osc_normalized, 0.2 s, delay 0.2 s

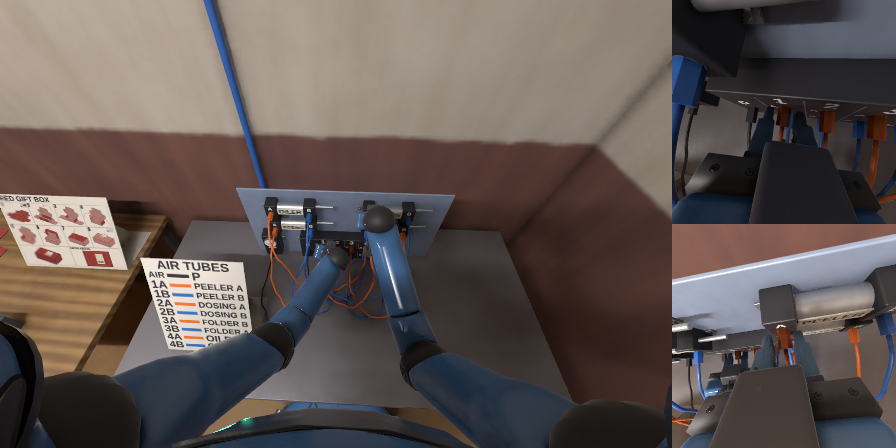R 651 -81 1065, 64 1 -76, 2 -100 0, 27. L 654 75 877, 63 24 -74, 0 -95 -31, 27. Base. Camera 105 3 1722, 62 3 -78, 4 -100 0

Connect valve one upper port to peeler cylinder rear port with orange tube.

[-0.094, 0.002, 0.052, 0.000, 0.000, 0.000, 0.42, -0.101, -0.029, 0.077, 0.000, 0.000, 0.000, 0.42, 0.000, 0.000, 0.000]
